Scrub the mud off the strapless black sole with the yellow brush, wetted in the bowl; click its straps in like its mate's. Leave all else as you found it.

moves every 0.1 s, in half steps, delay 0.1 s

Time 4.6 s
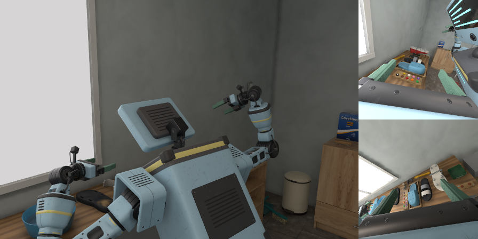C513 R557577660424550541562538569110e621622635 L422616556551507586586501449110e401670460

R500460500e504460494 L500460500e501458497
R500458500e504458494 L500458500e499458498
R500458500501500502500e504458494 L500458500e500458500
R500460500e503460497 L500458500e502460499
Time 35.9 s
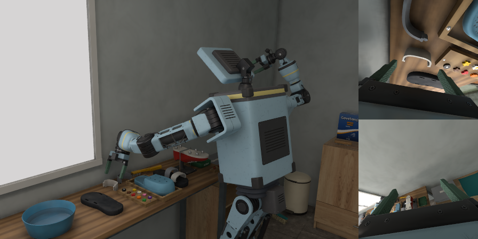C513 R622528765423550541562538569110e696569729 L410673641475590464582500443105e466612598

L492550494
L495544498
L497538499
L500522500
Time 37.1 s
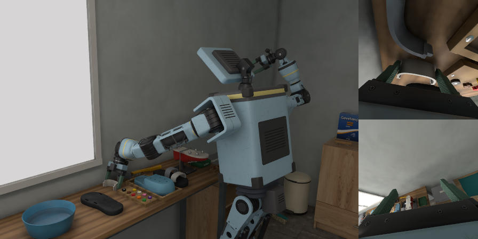C513 R622528765423550541562538569110e696569729 L408686640476590464582499443087e468616602

L500474500
L501448497e491490475
L513432483
L529428467
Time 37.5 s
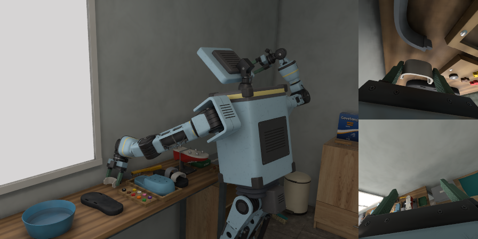C513 R622528765423550541562538569110e696569729 L409678639475590464582500443072e467614596

L546444444
L560468430
L556490436
L540502456
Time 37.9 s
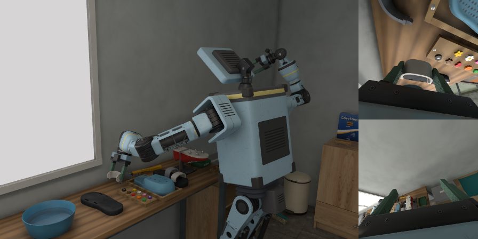C513 R622528765423550541561538569110e696569729 L418668629475590464582500443071e465611580

L522506478
hold
hold
hold
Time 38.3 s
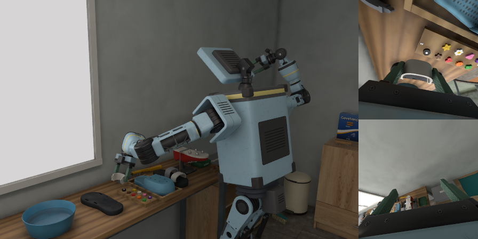C513 R622528765423550541562538569110e696569729 L424669623476590464582500443070e466610572

hold
B500495500
B501487500
B503479500
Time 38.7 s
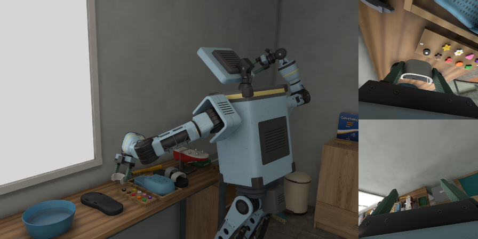C513 R622528765424550541562538569110e696569729 L424669623476590464582499443070e467610573

B504474500
B503472500
B503474500
B502479500
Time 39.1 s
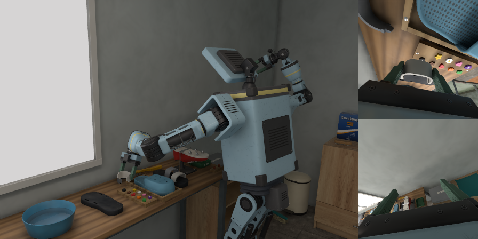C513 R629528774423550541562538569110e703569737 L431669632476590464582499443070e473610581

B501486500
hold
L497502497
hold
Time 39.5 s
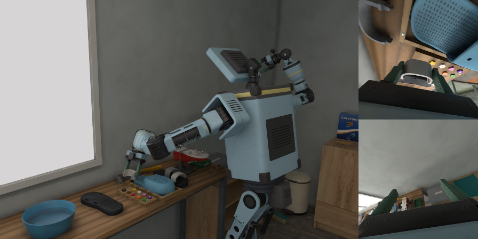C513 R634528779423550541561538569110e708569742 L436668637476590464582499443070e478610586

hold
hold
hold
hold
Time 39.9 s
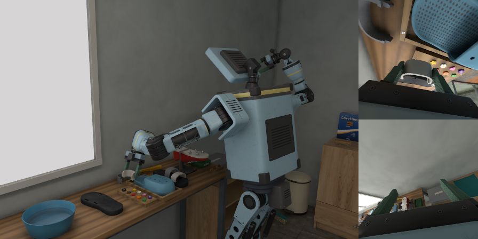C513 R634528778423550541562538569110e707569742 L435669636476590464582499443070e478610585

hold
L475500507
L449498511503498503500
L426496511521484518500
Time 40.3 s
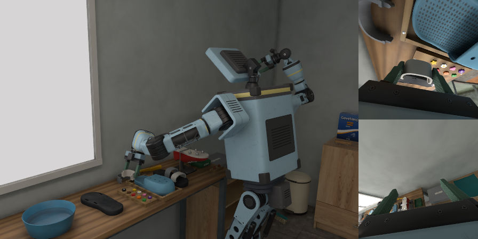C513 R633528778423550541562538569110e707569742 L433669636476590464582499443070e478610587

L416498502539468533500
L416498489552458539500
L422496483563454541500
L431494478568454538500
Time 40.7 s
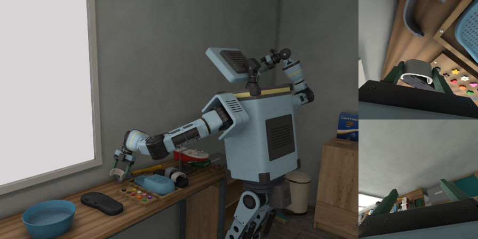C513 R633528778423550541561538569110e707569742 L414668636461591484590533471070e479609580

L438494473573454534500
L443494469577456526500
L447492463581460520500
L453490457584464515500
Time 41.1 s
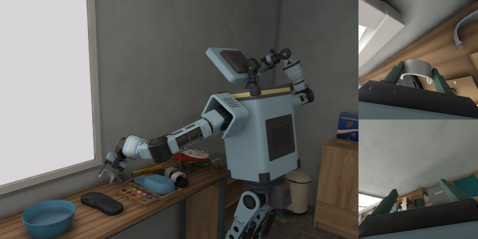C513 R633528778423550541561538569110e707569742 L401667630442580515580554526070e484606564

L459490455584468509500
L467492454577474501500
L476496455569482497500
L482496460557486499500
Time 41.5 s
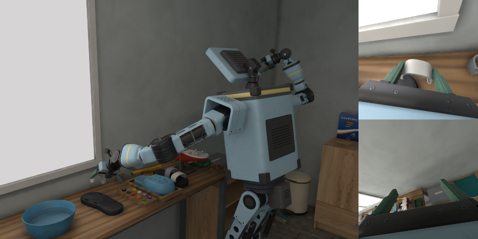C513 R634528778423550541561538569110e707569742 L393665621433560544568527568070e488602555

L487496464536492500500
L493498467519496500500
L494500466515496499500
L500506468514498497500
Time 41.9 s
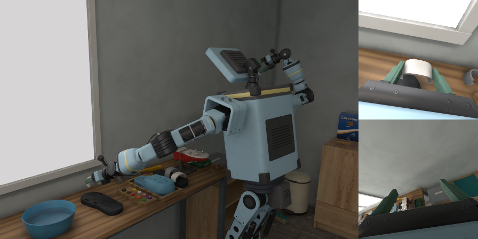C513 R633528778423550541561538569110e707569742 L391665613430548552564509576070e486596554

L498506471514498497500
L498508471510498499500
L505522471506500500500
L507526477
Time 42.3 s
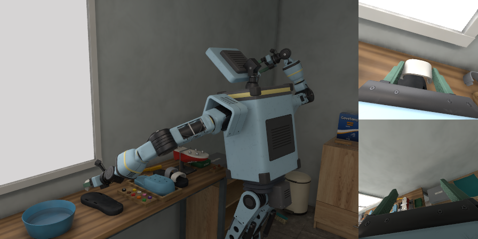C513 R633528778423550541561538569110e707569742 L391666607430545556563500578070e486594554

L505518485
hold
hold
hold
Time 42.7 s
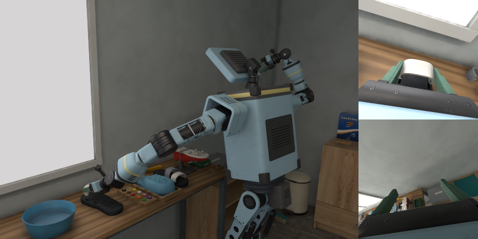C513 R633528778423550541561538569110e707569742 L392670603430544557563499578078e486596554

hold
hold
hold
hold
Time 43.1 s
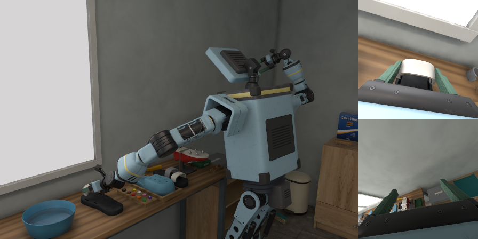C513 R633528778423550541562538569110e707569742 L392670603430544557563500578085e486596554

hold
hold
L505512496499502498500
L511524494499502496500
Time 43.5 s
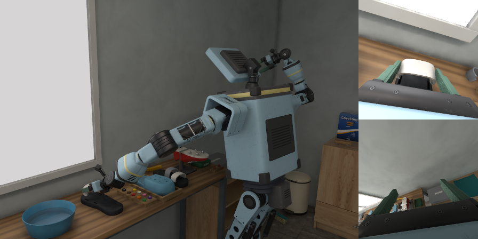C513 R633528778423550541562538569110e707569742 L392670603430544557563500578087e486596554

L509528495499502496500
L503526497
L500524500
L500526500
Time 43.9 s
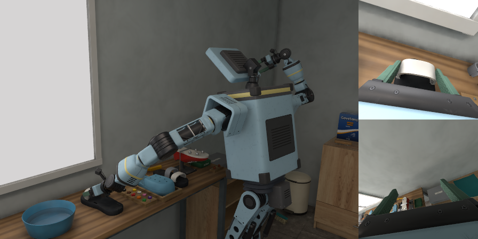C513 R634528778423550541561538569110e707569742 L393675602432545557564499577088e486600556

L504534499
L502544499
L497530503
hold
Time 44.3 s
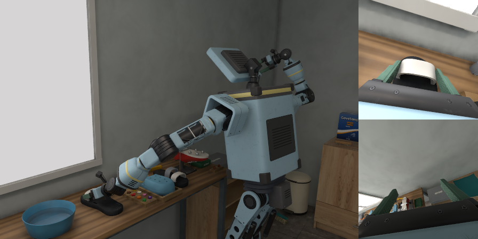C513 R634528778423550541561538569110e707569742 L393677602431544558564499577088e486603557

hold
hold
L501516502497500497500
L500504500497500499521
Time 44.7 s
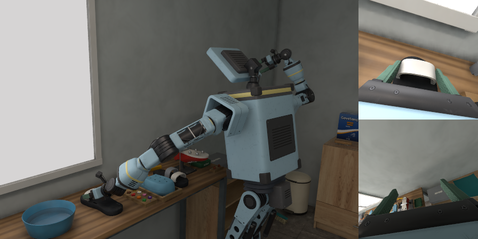C513 R634529778423550541561538569110e707569742 L393677602431543558564499577088e486603557

L500500500500500500500
hold
hold
L502494499
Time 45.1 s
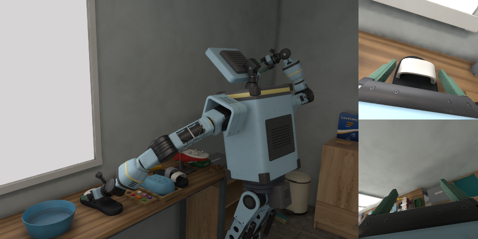C513 R633528778423550541562538569110e707569742 L393677602431543558564499577109e486602557

L508476493
L515456488
L516450490
L514454504
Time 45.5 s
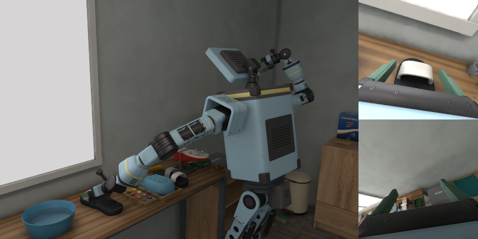C513 R633528778423550541561538569110e707569742 L395671600431543558564499577109e487593552

L506466536
L496482563
L496494561499500496500
L499500539496500495500
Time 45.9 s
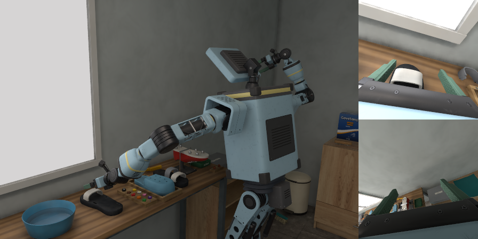C513 R634528778423550541562538569110e707569742 L396665609431543558564499577109e487591552

L501502527497502497500
L502504525497502497500
L500502525497500497500
L499502528497500497500
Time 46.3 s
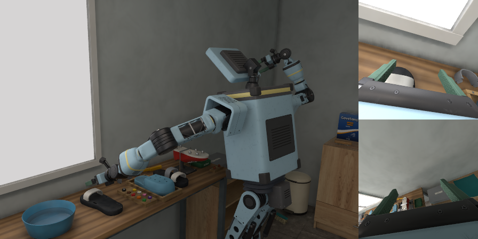C513 R634528778423550541562538569110e707569742 L396665615433547557564499577109e486593553

L502504529496500495500
L500502530496500495500e506528504
L502504531496500495500e513546502
L506508536492500490500e517560507
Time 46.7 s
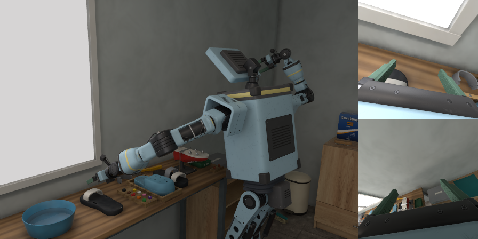C513 R634528778423550541561538569110e707569742 L395665622434551556564499577109e487600555

L506508542489500487500e508554518
L504504549490500489500
L510508558487500486500
L523510577479502478500
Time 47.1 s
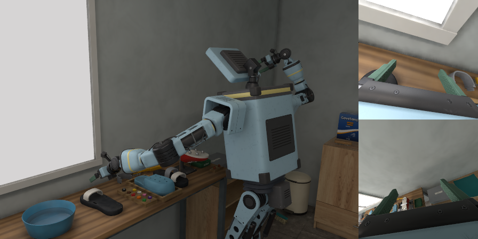C513 R633528778423550541562538569110e707569742 L397667632439560551564500577109e488610560

L536514591475502471500
L552514594471502466500
L566510587469504466500
L578506570472502469500
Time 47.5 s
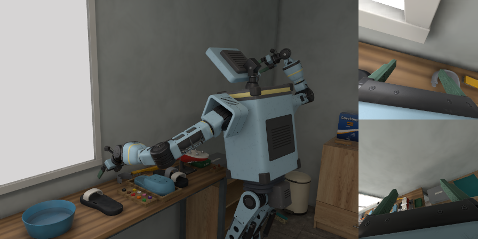C513 R633528778424550541562538569110e707569742 L406669651456581538566500575109e483615577

L584504553479502476500
L573502534489502487500
L553502518
L529502505499500498500
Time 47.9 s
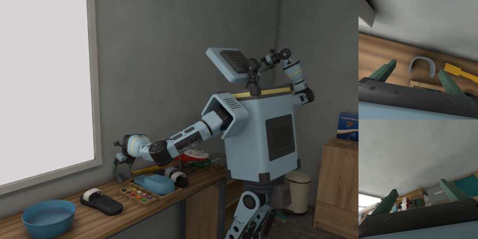C513 R634528778423550541562538569110e707569742 L422670662468590528567500575109e482617582

hold
hold
hold
hold
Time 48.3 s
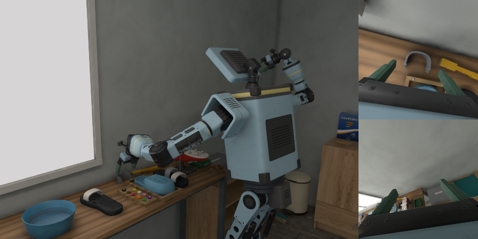C513 R633528778423550541562538569110e707569742 L424670662468591528567500575109e482617581

L495524504
L492548507
L494554506
L495548504
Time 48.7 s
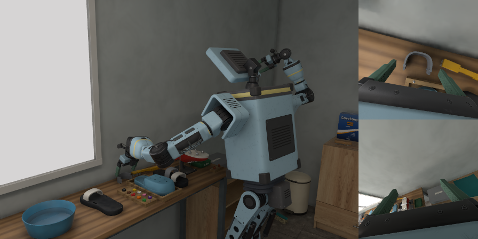C513 R634528778423550541562538569110e707569742 L423675663469591528567500575109e483619584

L499544503
L500536500
L500520500
hold
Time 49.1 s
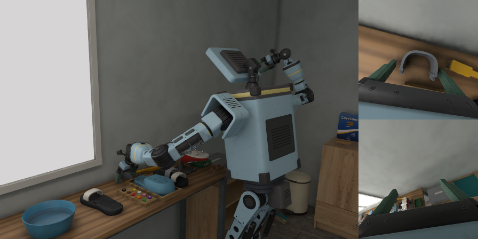C513 R633528778423550541562538569110e707569742 L422685663469591528567500575109e484623587

L500500500
hold
L500500500500498500491
L502500499
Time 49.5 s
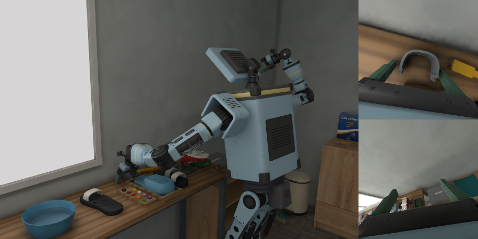C513 R633528778423550541562538569110e707569742 L422686663469591528567500575109e484623587

L504500499500498500460
L501500497500498500462
hold
hold
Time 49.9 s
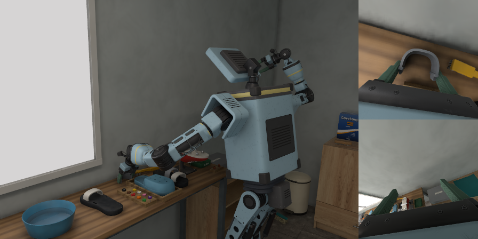C513 R634528778423550541562538569110e707569742 L423686663468591528565500576079e485623586

L500494500
L500474500
L499450498501494497500
L498434482500468487500
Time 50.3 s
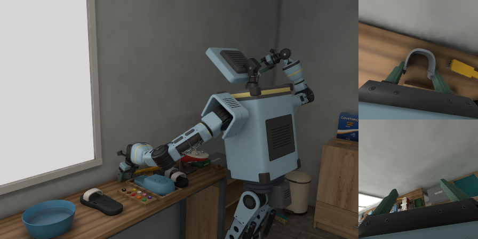C513 R633528778423550541562538569110e707569742 L423683663468591528565500576066e484622586

L498430458498442477500
L495434436498428475500
L493448420498422475500
L492462410497422478500
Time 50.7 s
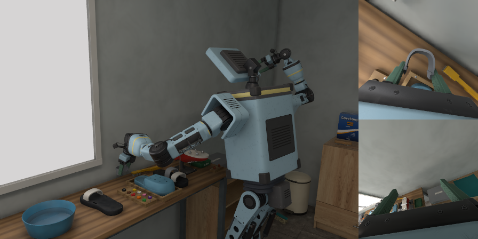C513 R634528778423550541562538569110e707569742 L422669655472595516533493594064e482617583

L489470402494422483500
L490478400491424486500
L490482398490426489500
L490488398489426493500
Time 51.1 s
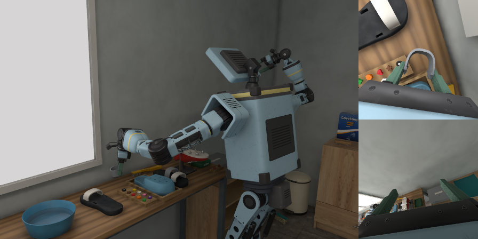C513 R633528778423550541561538569110e707569742 L420661631482598497467497594064e481611575

L490494398488424496500
L490498398485422499500
L490504398484422501500
L492512403481422507500
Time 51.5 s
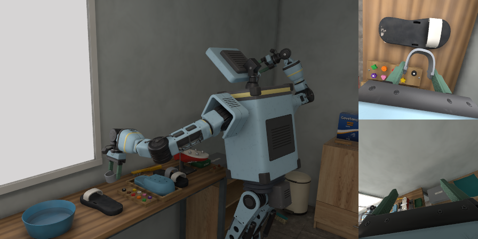C513 R634528778423550541561538569110e707569742 L417660608492598480421506561064e482608570

L492518412478422510500
L493532426477422512500
L495544444477428514500
L498550471484454510500
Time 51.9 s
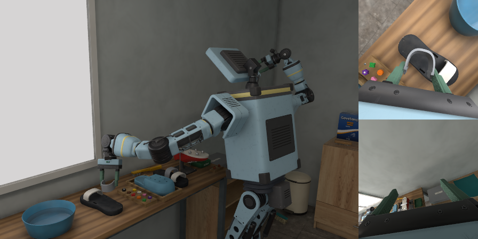C513 R634528778423550541561538569110e707569742 L416664592500594465401505512064e482609571

L499544490491480505500
L499528498
hold
L500500500500500500500
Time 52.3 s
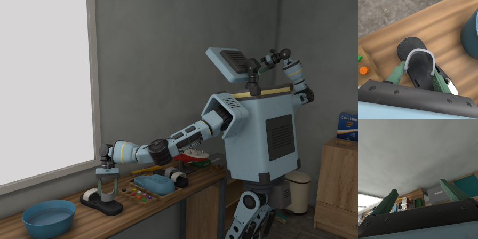C513 R633528778423550541562538569110e707569742 L416673588504591458401500489064e481613577

hold
L500502500
L498510501
L496522501500498500500
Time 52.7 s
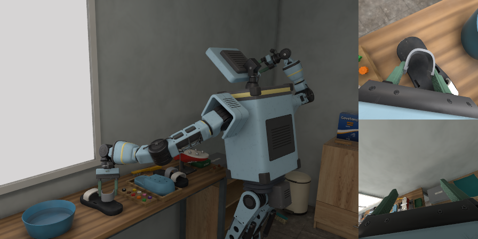C513 R633528778423550541562538569110e707569742 L416674587504591458401500489064e481613577

L494526502
L496524501501498497539
L496512499
L498504501
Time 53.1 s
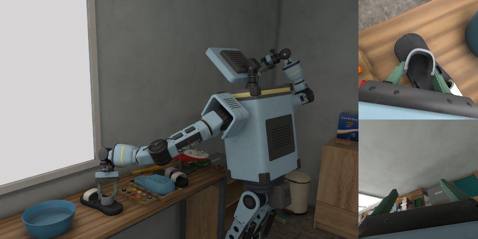C513 R633528778423550541562538569110e707569742 L414679588506591459401501488074e481614581

hold
hold
hold
L500500500503500501500
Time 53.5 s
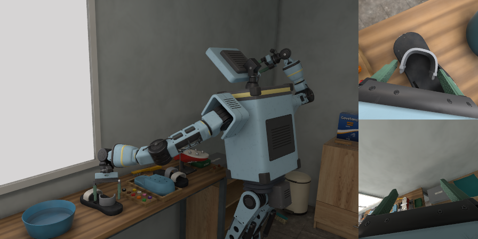C513 R633528778423550541562538569110e707569742 L414679588506591459401501488103e481614581

L499500498513500502500
L501502496525498504500
L501502496535498505500
L499500498542500504500
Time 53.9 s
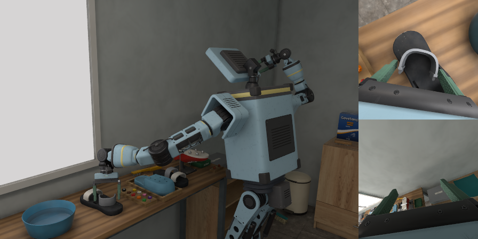C513 R633528778423550541561538569110e707569742 L414679587504596471401501487103e483614573

L500500500547502507500
L500500500549500506500
L500498500551500506500
L499498498551500508500
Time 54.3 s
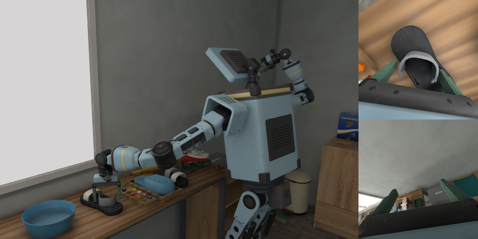C513 R633528778423550541561538569110e707569742 L415679587501600501401501488103e487612564

L500500489549500506500
L500500483544500506500
L500500489538498506500
L500500500531498504460
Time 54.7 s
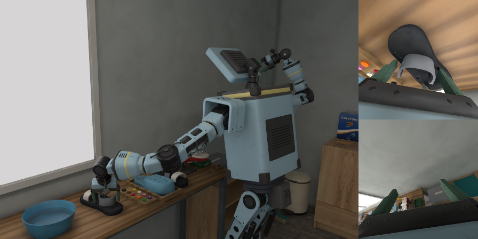C513 R633528778423550541561538569110e707569742 L414679585495592540401500488103e493615556

L501500504518500502500
hold
hold
hold
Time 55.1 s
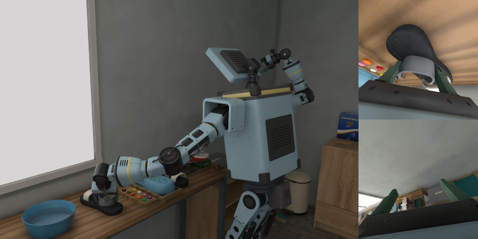C513 R633528778423550541561538569110e707569742 L415679585494587550401500488081e494616556

hold
L498496501
L498476501
L498454501500506506500
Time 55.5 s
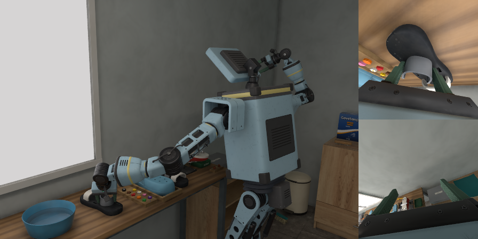C513 R633528778423550541562538569110e707569742 L415678585494587549401500488066e494615556

L496444499501526527500
L492446503500548549500
L487454507495560563500
L485466512493564570500
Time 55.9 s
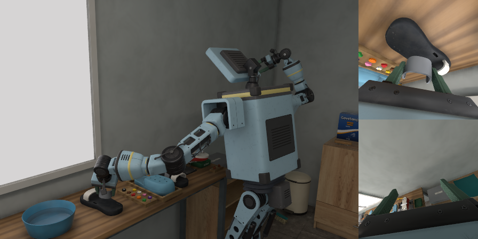C513 R634528778423550541562538569110e707569742 L413666586484584552404475513065e499613548

L483476512487564572500
L481482513483562572500
L481486513479560573500
L481492513477558574500
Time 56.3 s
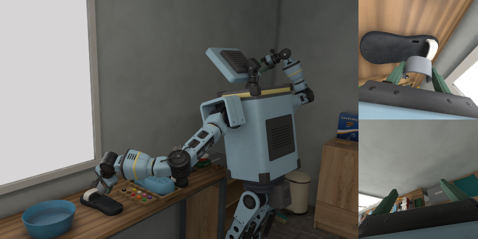C513 R633528778423550541562538569110e707569742 L410661588468578554439440551065e504616546

L481498513471556574500e525534504
L481504513466552573500
L483510512464548572500
L485514512460548573500
